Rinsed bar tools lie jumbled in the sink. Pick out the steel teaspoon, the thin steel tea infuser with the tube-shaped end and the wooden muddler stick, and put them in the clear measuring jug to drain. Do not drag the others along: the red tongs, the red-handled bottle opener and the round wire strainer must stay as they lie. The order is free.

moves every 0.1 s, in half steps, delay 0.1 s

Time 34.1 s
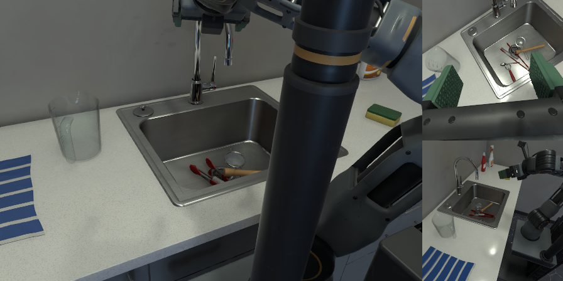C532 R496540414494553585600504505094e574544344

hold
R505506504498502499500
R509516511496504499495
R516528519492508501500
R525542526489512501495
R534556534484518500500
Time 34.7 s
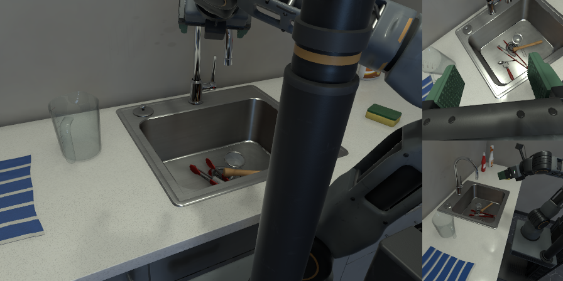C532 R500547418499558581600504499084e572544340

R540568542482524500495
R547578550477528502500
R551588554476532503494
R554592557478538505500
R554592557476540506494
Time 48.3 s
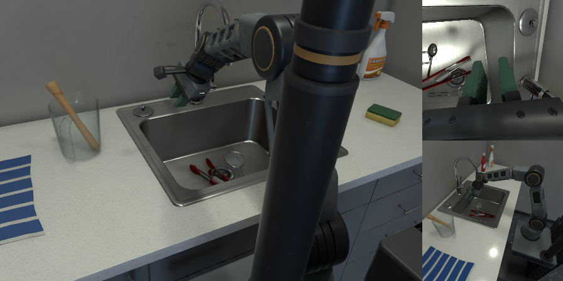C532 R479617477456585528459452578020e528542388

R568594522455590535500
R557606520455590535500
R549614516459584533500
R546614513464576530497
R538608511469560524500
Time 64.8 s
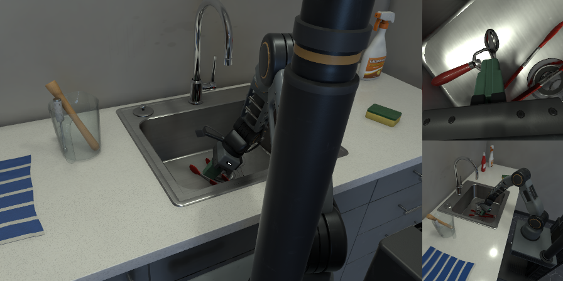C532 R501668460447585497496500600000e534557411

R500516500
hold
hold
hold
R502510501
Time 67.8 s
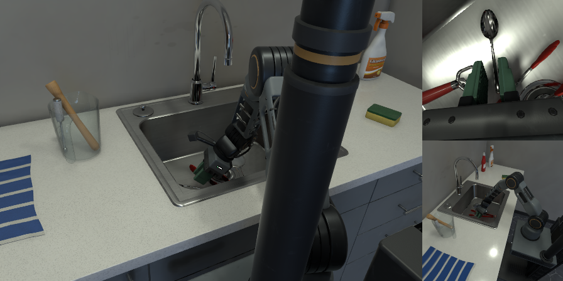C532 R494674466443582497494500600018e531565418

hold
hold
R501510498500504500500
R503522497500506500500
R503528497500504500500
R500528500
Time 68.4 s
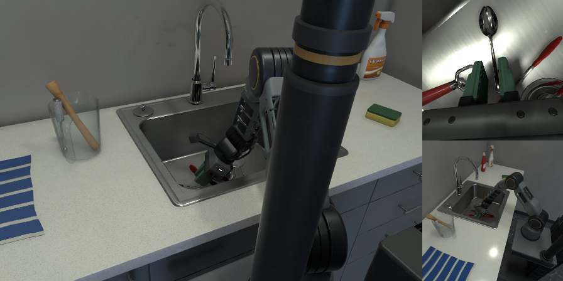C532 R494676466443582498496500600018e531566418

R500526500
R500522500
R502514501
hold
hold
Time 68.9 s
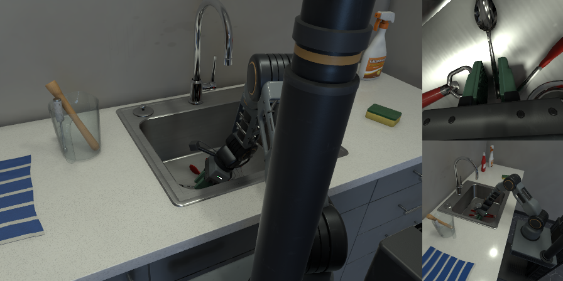C532 R494682465443582498497500600018e531570421

R502502501500500500493
hold
hold
hold
R499502504501500498496
hold
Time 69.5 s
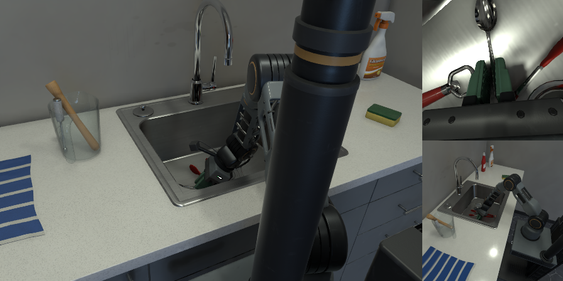C532 R495682465443582498497501600008e531570421

R499502502502500501497
hold
hold
hold
R500490500
R500476500
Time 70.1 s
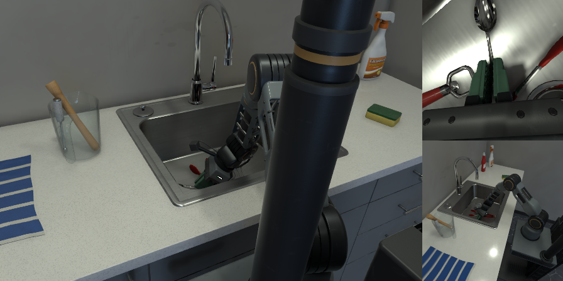C532 R494682466442582498497500600007e531570421

R500456500
R498442499
R497426497503498500500
R497412495508496499500
R495398490520490498500
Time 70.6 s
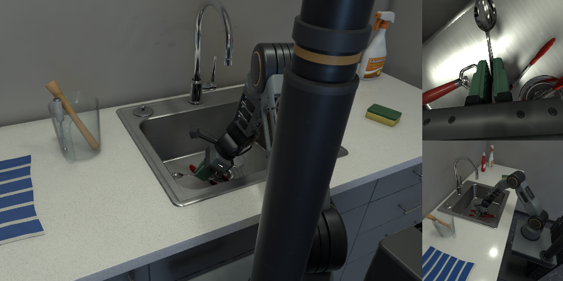C532 R494669466443582499497499600007e532561414

R490386487529484496500
R489380485538480493500
R489378485543478489500
R482378484543476484500
R473380485542476481500
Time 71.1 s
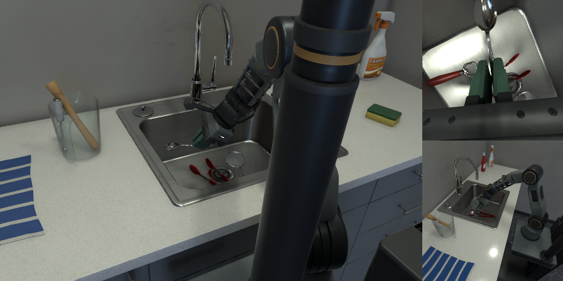C532 R492637462446582516481469593007e533543390

R460386485544474477500
R448392484540474471500
R432400484539474467500
R419410487535472465500
R411422487531472461500
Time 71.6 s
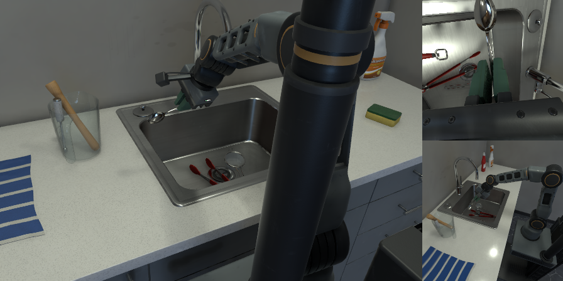C532 R477604458461583540445445563007e534536366

R404430489528474458500
R398438490524474457500
R397444488518474457500
R398446490512476461500
R401448489508478462500
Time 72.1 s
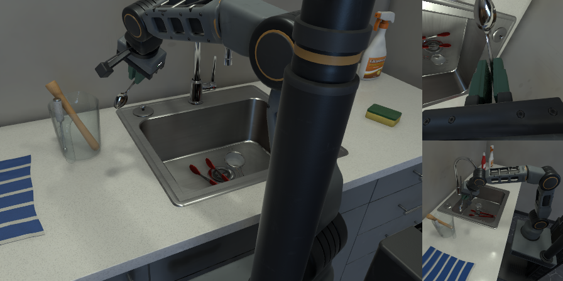C532 R450585455483584552413462533007e520540374

R411456490506482468500
R423464492504486477500
R437478494501490483500
R449492496501494490500
R467508498501496496500
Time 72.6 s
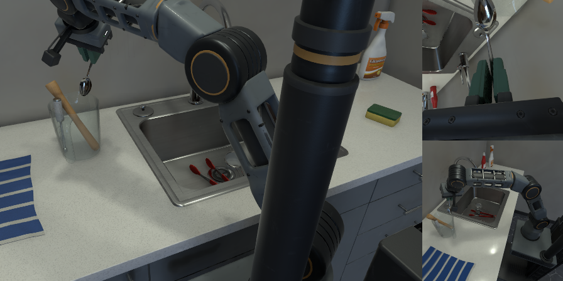C532 R428575452497584554403484520007e499551382

R484516500500498500500
R497512500
hold
hold
R500500500
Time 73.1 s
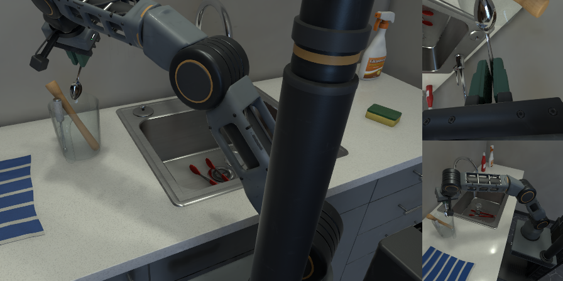C532 R424578451497584555403485518007e498552382

hold
R499506502498500499500
R497518503498500496500
R496534505497500495500
R493548505495500490500
R494564508490500487500
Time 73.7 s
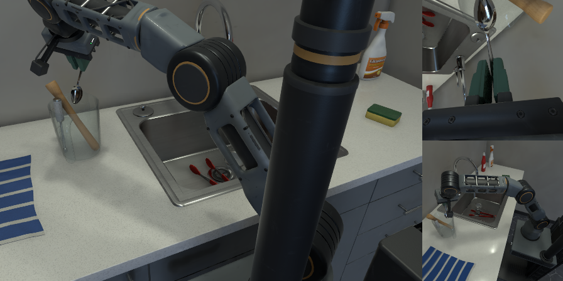C532 R424582452499585553403487519007e497553383

R489578509486500483500
R489582509486500486500
R488580508489500488500
R492568506491500492500
R496554502
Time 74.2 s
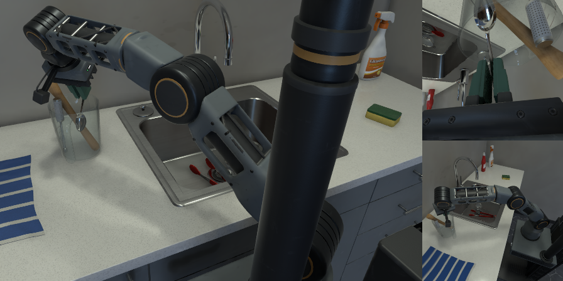C532 R421602454511589544402503519007e489563389

R500540500
R500530500
R499526502
R500522500
R501516498500500500513
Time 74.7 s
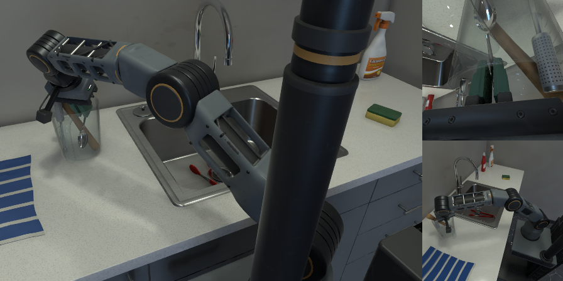C532 R421614454512590542402505519007e488565390

hold
R500500500
hold
hold
hold
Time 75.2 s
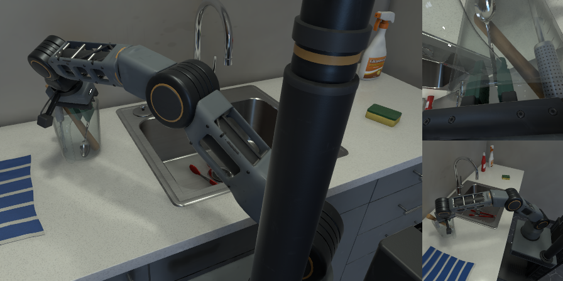C532 R421616454512590542402505519019e488565390

hold
hold
R500488500
R500474497
R500458494
R500446494
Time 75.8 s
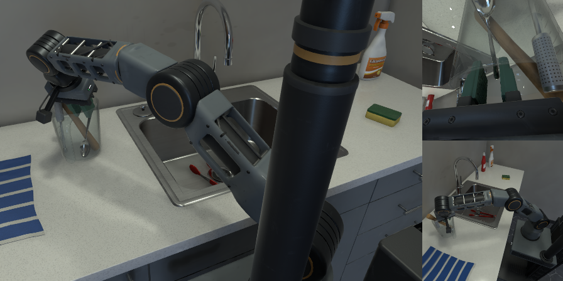C532 R421612454512590542402505519020e488565390

R505434488
R513426482502500501515
R529428472505498510500
R542436463509496518528
R550442456509494523500
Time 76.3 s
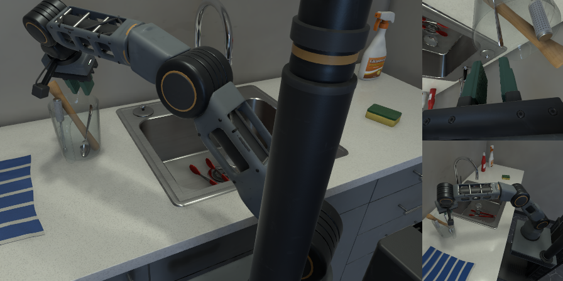C532 R425593449507589544402499518020e493558386

R549452458506494526536
R544464464502496523500
R536472470501496517522
R524480478501496511500
R517486486499498507500
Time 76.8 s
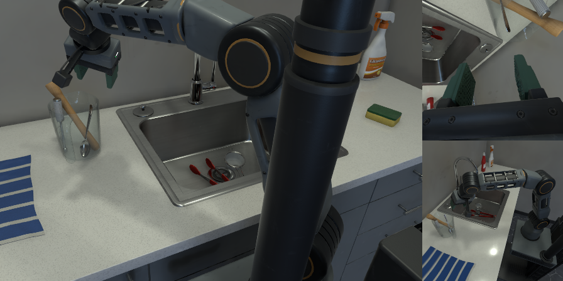C532 R437582439487587548403478512060e516541372

R508494494
hold
hold
hold
hold
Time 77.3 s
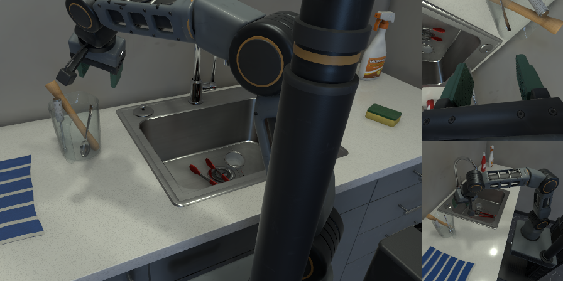C532 R438581437484586548404476512060e519539370

hold
hold
hold
hold
hold
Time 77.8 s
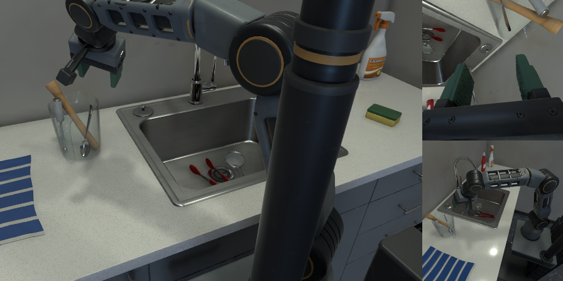C532 R438581437485586548404476512060e519539370

done
